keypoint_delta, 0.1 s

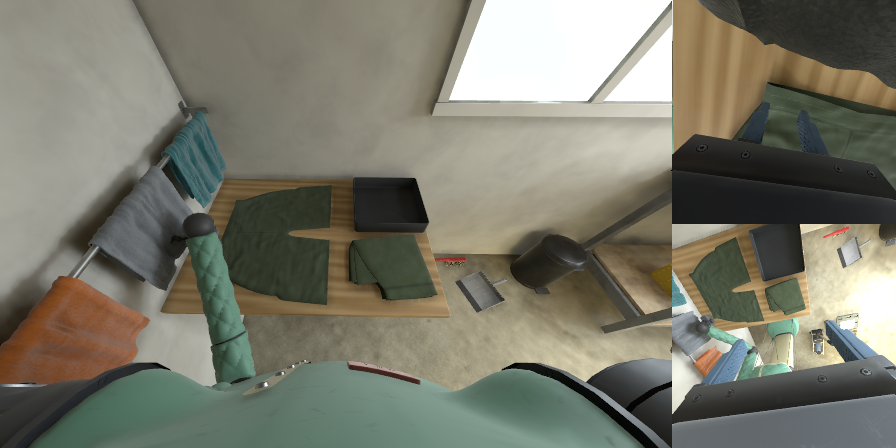R 282 -54 549, -6 100 -2, 100 6 -1, 110. L -473 747 428, -26 96 6, 2 -5 100, 40. Base. Head 0 52. Camera 1606, 0 79 62, 100 0 0

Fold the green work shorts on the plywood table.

R489518507488493499486507494 L500500500 B500500500
